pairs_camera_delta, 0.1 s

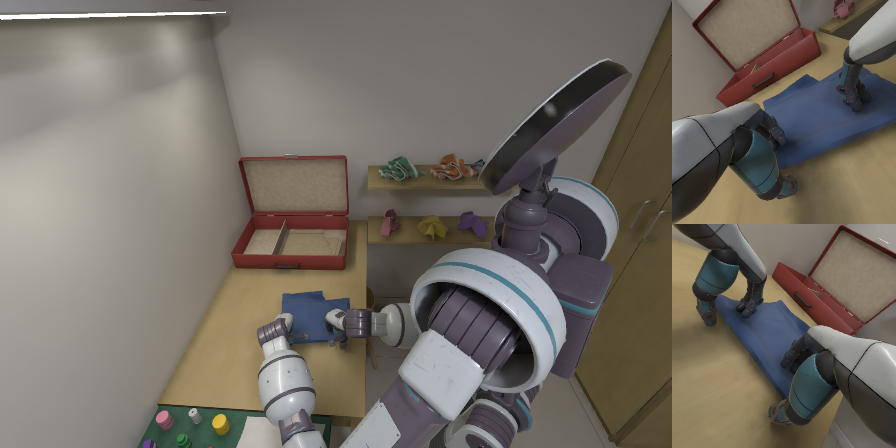R 2 431 1206, 1 78 63, -47 -55 69, 65, tips 22 15 153, 30 101 155, 6 101 154. L -179 442 1205, 5 77 63, 15 62 -77, 58, tips 21 -19 153, 30 -97 154, 6 -97 154. Base. Camera 1056, -6 -83 -56

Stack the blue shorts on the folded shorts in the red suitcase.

R: position x=+0 y=+0 z=+1 rotation rx=-0.1 ry=+0.1 rz=+0.0 grip=+1 thumb thumb_x=+0 thumb_y=+0 thumb_z=+0 index index_x=-1 index_y=+1 index_z=+0 middle middle_x=+0 middle_y=+0 middle_z=+0 | L: position x=+0 y=+1 z=+1 rotation rx=-0.1 ry=+0.0 rz=+0.0 grip=+1 thumb thumb_x=+0 thumb_y=+0 thumb_z=+0 index index_x=+0 index_y=-1 index_z=+0 middle middle_x=+0 middle_y=+0 middle_z=+0 | base forward=+0 left=+0 turn_left=+0.0
